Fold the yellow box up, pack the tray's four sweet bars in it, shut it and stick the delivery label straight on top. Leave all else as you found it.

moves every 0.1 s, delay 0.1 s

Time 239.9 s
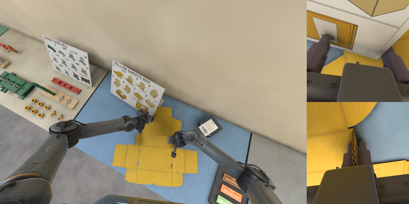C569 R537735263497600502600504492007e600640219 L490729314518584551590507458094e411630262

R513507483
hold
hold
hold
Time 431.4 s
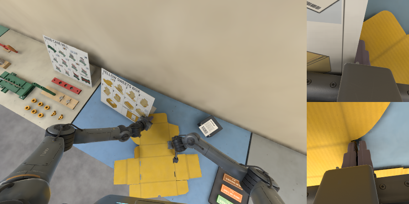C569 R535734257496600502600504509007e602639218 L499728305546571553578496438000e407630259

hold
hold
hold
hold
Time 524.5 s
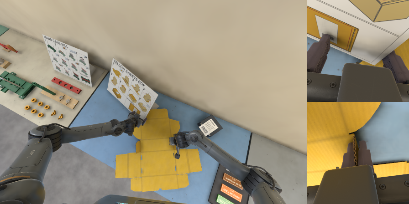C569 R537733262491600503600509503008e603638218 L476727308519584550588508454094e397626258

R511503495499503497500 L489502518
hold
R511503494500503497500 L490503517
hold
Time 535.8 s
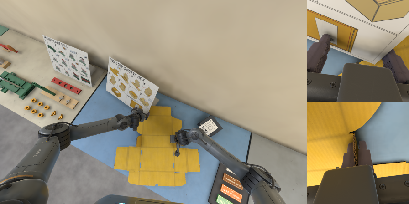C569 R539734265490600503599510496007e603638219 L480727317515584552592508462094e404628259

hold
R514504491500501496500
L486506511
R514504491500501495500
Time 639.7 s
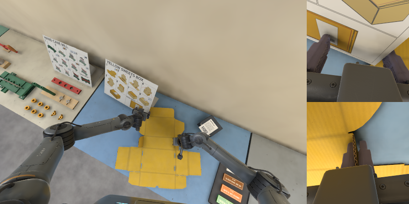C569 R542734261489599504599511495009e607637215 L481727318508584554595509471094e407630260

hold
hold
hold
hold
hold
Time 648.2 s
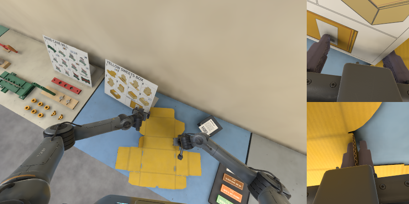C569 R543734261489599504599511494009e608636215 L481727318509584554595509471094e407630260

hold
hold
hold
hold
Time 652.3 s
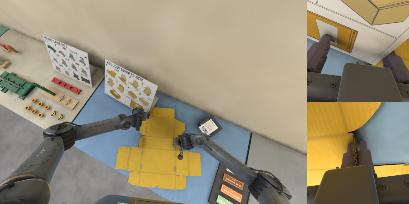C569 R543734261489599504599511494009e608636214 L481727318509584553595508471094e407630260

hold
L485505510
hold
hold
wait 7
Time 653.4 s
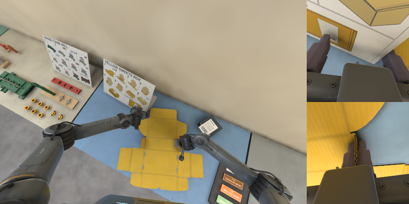C569 R547735258493600502600507493007e609636214 L477728321506584554596510473094e406630260

L500500499
hold
hold
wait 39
R500501500 L499490492
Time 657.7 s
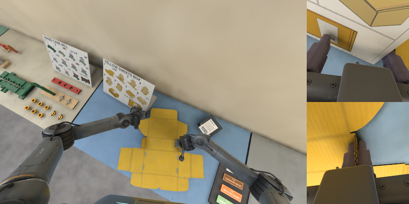C569 R547735258494600502600507493006e608636214 L477728321507584554596509473093e406630260

L497479483
R501501498501502499500 L490474477
R502501495501504499500 L484473475e469485493
R503501492501506500500 L480473473e468483492
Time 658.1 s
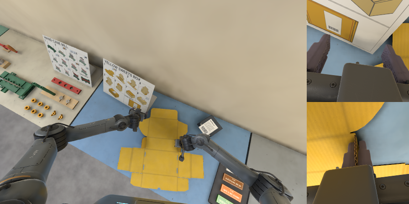C569 R547735258494600502599506491006e608636213 L475721315507584554596509473093e399627257

R504501491502507500500 L479474473500500500486e468483490
R505501490502508500500 L477476472498500499500e468482486
R504501488501509500500 L476479471495499497500e468481482
R504501487501510500500 L476483470488499492500e468479479
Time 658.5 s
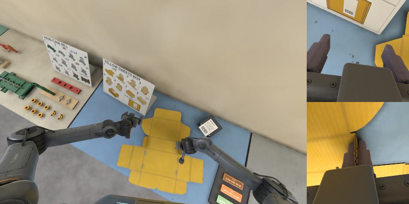C569 R549735254494600503598506481006e611635209 L466709302508585553596508473093e385619253

R504501487502510500500 L475486468481498488500e469476481
R503501488502509500500 L473487467479498488500
R502501490501508500500 L472487466479498488500
R502501492501506500500 L473487466479498488500
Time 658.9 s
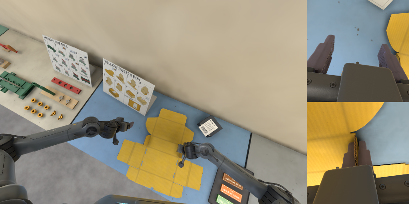C569 R551735248494600504595506468006e613634204 L455702289520592533596487476079e371609244

R501501494502505499524 L473486466479498489500
L473486466480498488500
R499499498501501500500e503498501 L474486468481498489500
R499487499e506495501 L484491480488499493500
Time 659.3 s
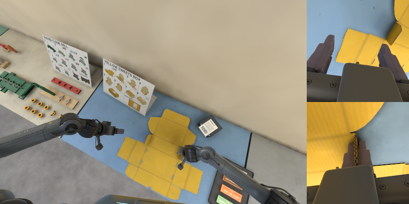C569 R551735245495600504592506462006e614633201 L445696276534594509593467485079e361594237

R501471501e508492499
R502459501e509491498 L501500500
R502454502500499501540e510491500
R509456507501495505540
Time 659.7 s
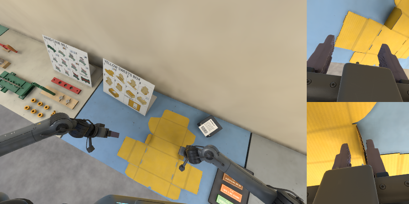C569 R551724245495600505592507461030e618630201 L440693268542591496590458491079e359590234

R519461512502491510535
R526464515503488514500
R528466517503486517500
R529466517503486518500
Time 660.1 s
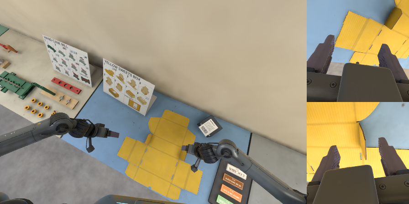C569 R558706249481598507594520473070e629617200 L440693268542591496590458491079e359590234

R527467517504486516500
R517479510503491510500
hold
hold
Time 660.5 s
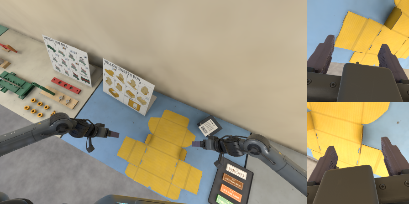C569 R569693256459591505591541492080e639599199 L440693269542590496590457491079e359590234

hold
hold
hold
hold
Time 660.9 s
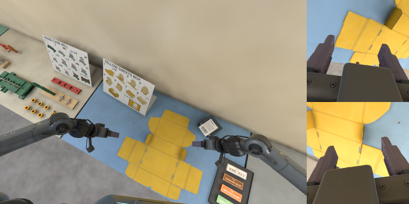C569 R569693256459591505591542492080e639599199 L439693269542591496590458491079e359590234

R501501500
hold
hold
hold
B497500496
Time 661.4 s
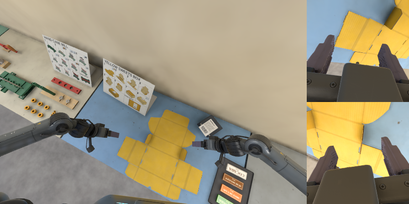C569 R569693256459591505591542492080e639599199 L440693269542591496590458491079e359590234

B487502483
B474505465
B462508450
B455509441
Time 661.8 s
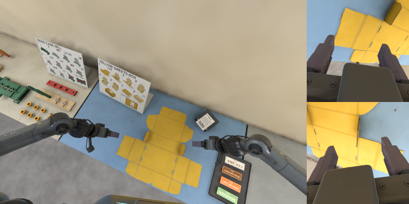C568 R569690252459591506590542490080e638596198 L440690268542591495590458489079e359587235

B453510437
B456509441
B463508450
B473505463
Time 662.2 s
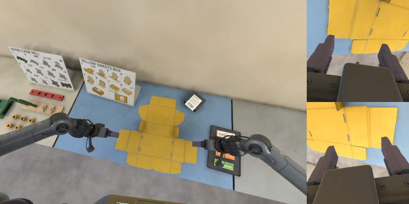C569 R571688253459591506590542489080e640594199 L442688270542591495590458489079e360585238

B486503481
hold
hold
hold
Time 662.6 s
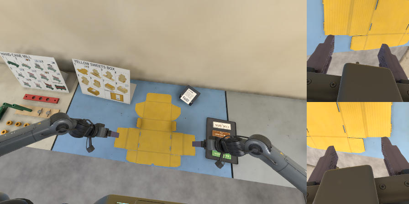C569 R568689256459591505591542492080e638594198 L439688268542591496590458491079e358585234

hold
hold
R500504500500500499500 L500504500500500501500
R499524501499500493500 L501525500501500507500
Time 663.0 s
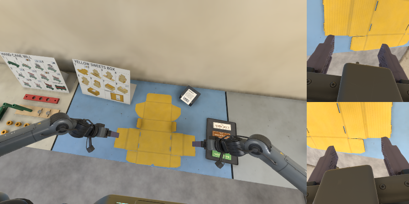C569 R568689255459591505591542492080e638594198 L439688268542591496590458491079e358585234

R498546501498500487500 L502547500501500514500
R497556501498500484500 L502556500501500516500
R498557502498500483500 L502557500502500517500
R498556502498500483500 L501558499502500517500
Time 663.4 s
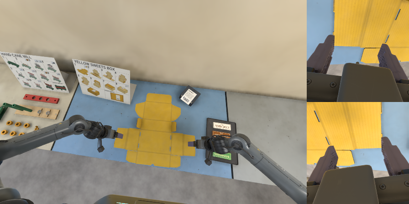C569 R568709256477597503597523491080e631609201 L439708268524597497597476491079e365598239

R498552501498500484500 L502554500502500516500e534538514
R499539500499500490500 L501539500501500510500e525525510
R500523501 L500522501501500504500
R501513500 L499512500
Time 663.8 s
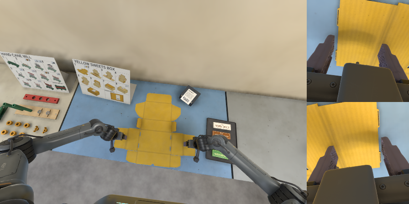C569 R567728256495600501599505491080e618624206 L440728269505600499599495490079e378614245

R500508499 L500508499
R500505500 L501505500
R500503501 L501503500
R500503500 L500503500
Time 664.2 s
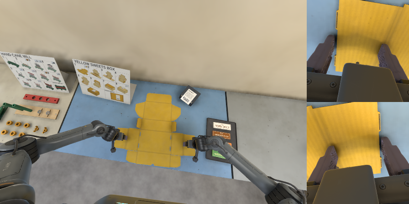C569 R567732256495600501599505491080e616625206 L440732268505600499599495490080e380616244

R500504500 L499503500
hold
L499503500
hold
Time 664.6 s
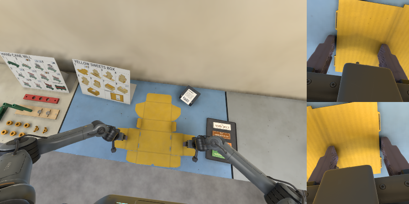C569 R567732256496600501599504491079e616626206 L440732268504600500599496490079e381617245

hold
R496502500 L503502499
R492501500 L506500498
R491500500500500502500 L508500498
R492500500 L505500499
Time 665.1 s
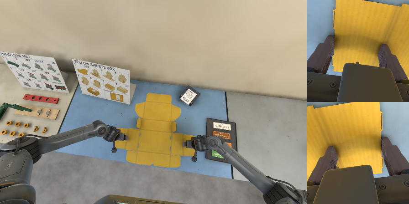C569 R566732256497600500600503491081e615626207 L441732268504600500599496490080e381617245

R492497500 L505497499
R493494500 L505494499
R494491501 L507490500
R493488501 L508488500
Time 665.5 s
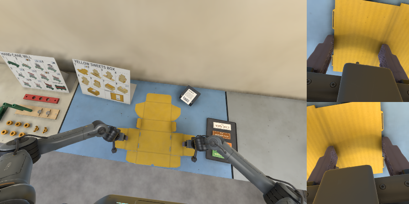C569 R566730256497600500599503491081e616626207 L441730268503600500599497490081e381617245

R491485501 L509486500
R490484500 L510484500
R489485501 L511484499
R488486501 L512485499
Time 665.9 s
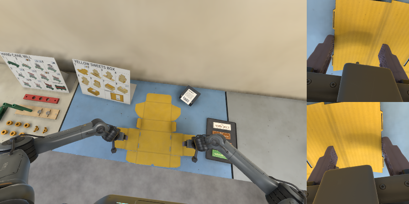C569 R564724256497600500599503491081e617625207 L442724268503600500600497491081e379615245

R487486501e501499504 L513486498
R486487501e500499505 L514487498
R486489501 L515489499
R486491501 L515491499
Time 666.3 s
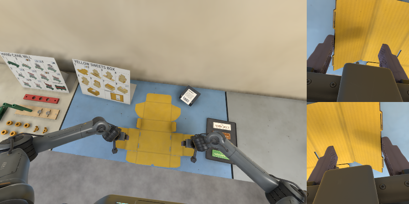C569 R561718257497600500599503490081e617625208 L446718267503600500600497491081e379614246

R486492501 L514492499
R488493501 L512493499
R494492501 L506492500
R500489502 L501489501e495492503
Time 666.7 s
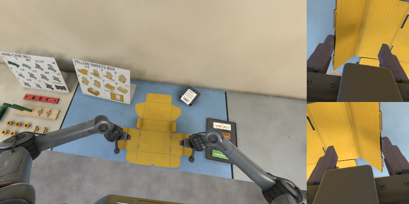C569 R557714257496600500599504490080e615626210 L450714267503600499599497491080e381615247

R503487505 L499487505
R503487511500500501460 L499487512500500499460
R502492522500500499460e496500519 L502492522500500501460
R502499532500500497460e492500532 L504499533500500503460
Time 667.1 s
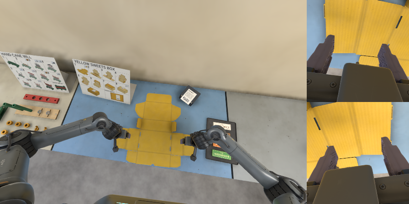C569 R558709260495600500599505491080e616624211 L449709271505600500599495491079e379612249

R502504538500500497500e487501533 L506504537500500503500
R502509536499500497460e483504528 L506509535501500503500
R500518529499500498460 L506518529501500502460
R498526524500500499460 L506526523500500501460
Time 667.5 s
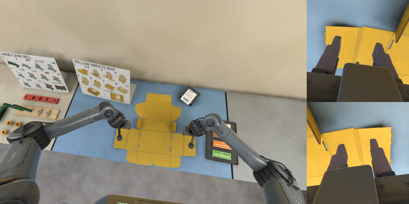C569 R558712276499600500600501491040e611625224 L452712286500600500600500490051e388614257

R497531519501500500460 L506531518500500500460
R497531515501500500500 L506531515501500500470
R499519508 L503519508
R500506503 L501506502
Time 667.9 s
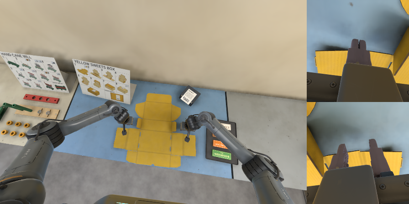C569 R557725284500600500600500491040e603629230 L454725294500600500600500490000e397619260

L500500500500500500500
hold
hold
hold
